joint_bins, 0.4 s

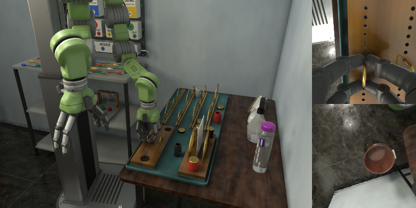R joints 70 -32 83 63 116 153 -16, 202 -536 275, 0 0 -100, 48 88 0, 126, tips 18 -74 147, 18 74 147, -18 74 147, -18 -74 147. L joints -58 20 -1 69 146 106 14, 322 -185 48, 0 0 -100, 99 -17 0, 0, tips 18 8 146, 18 -7 147, -18 -7 146, -18 7 146. Torso joints 781. Base. Camera 511 -1138 698, -14 88 -45, 99 16 -1

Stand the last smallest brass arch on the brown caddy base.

128 128 128 128 128 128 128 255 128 128 128 128 128 128 128 128 128 128 128 128 128 128 128 128 128 128 128 27 128 135 128 128 120 128 128 121 128 128 135 128 128 128 128 128
